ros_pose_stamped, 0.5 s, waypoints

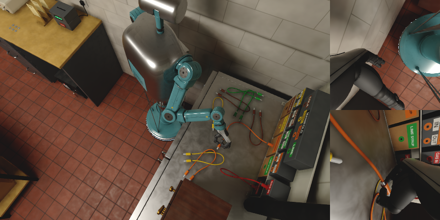R -7 -603 1103, -53 -18 -83, 32 -95 0, 3, tips 17 34 106, 18 60 107, 6 44 64. L 93 230 658, -75 -4 -66, -65 -16 75, 96, tips 15 12 123, 21 -106 124, 4 -106 125. Base. Camera -373 -656 2282, 19 34 -92, 82 -58 -5
right_pose: {position: {x: -0.0072, y: -0.6027, z: 1.1033}, orientation: {x: 0.944, y: 0.153, z: -0.288, w: 0.047}}
right_gripper: {position: 0.0028}
right_thumb: {thumb_x: 0.0175, thumb_y: 0.0338, thumb_z: 0.1056}
right_index: {index_x: 0.0182, index_y: 0.0596, index_z: 0.1073}
right_middle: {middle_x: 0.0061, middle_y: 0.0437, middle_z: 0.0641}
left_pose: {position: {x: 0.0933, y: 0.2298, z: 0.6576}, orientation: {x: 0.698, y: -0.585, z: -0.302, w: 0.282}}
left_gripper: {position: 0.0960}
left_thumb: {thumb_x: 0.0152, thumb_y: 0.0120, thumb_z: 0.1231}
left_index: {index_x: 0.0212, index_y: -0.1057, index_z: 0.1242}
left_middle: {middle_x: 0.0041, middle_y: -0.1062, middle_z: 0.1253}
base: {forward: 0.0000, left: 0.0000, turn_left: 0.000}

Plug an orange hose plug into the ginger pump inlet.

right_pose: {position: {x: -0.0033, y: -0.6086, z: 1.1294}, orientation: {x: 0.933, y: 0.219, z: -0.282, w: 0.044}}
right_gripper: {position: 0.0000}
right_thumb: {thumb_x: 0.0175, thumb_y: 0.0383, thumb_z: 0.1036}
right_index: {index_x: 0.0196, index_y: 0.0531, index_z: 0.1038}
right_middle: {middle_x: 0.0061, middle_y: 0.0446, middle_z: 0.0635}
left_pose: {position: {x: 0.0937, y: 0.2299, z: 0.6575}, orientation: {x: 0.698, y: -0.585, z: -0.302, w: 0.282}}
